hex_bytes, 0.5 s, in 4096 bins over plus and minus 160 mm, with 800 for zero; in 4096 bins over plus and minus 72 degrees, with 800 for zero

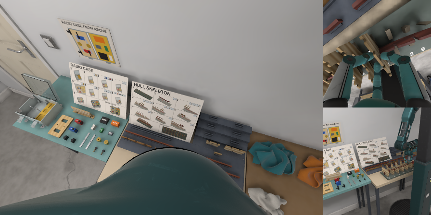R 109 841 40, -2 100 -1, 18 0 -98, 21, tips 0 -19 153, 16 9 152, -17 10 152. Base. Camera 1716, 0 85 53, 100 0 0

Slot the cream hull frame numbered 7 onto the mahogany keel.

99E6EE62D81F84C652D3C8007D67FF8138088017DF80C802800800800
